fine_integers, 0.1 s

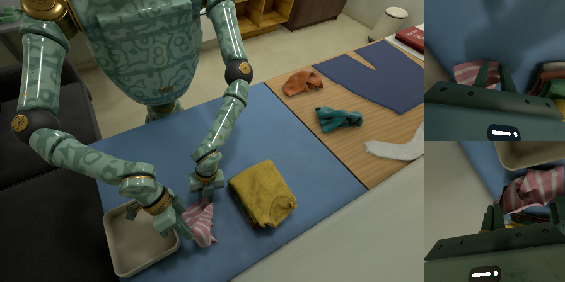R 658 -127 142, 58 28 -77, -82 20 -54, 2. L 554 -24 21, 22 -13 -97, 27 96 -6, 26. Base. Camera 777 -129 746, -49 27 -83, 45 89 2
65813,-12736,14240,-16347,18381,-2451,187,55436,-2445,2069,3776,28724,-1396,2577,0,0,0

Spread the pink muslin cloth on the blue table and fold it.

65810,-12733,14247,-16348,18381,-2449,495,55485,-2553,1812,3767,28722,-1398,2577,1,-22,1
